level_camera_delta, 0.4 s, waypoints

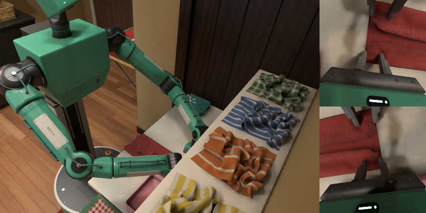R 117 1012 620, 16 96 21, 79 0 -62, 32. L 185 1013 703, -17 97 -20, -78 -1 62, 32. Base. Camera 1812, 2 66 75, 100 -3 0

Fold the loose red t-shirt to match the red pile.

R500503500 L500503500 B500500500
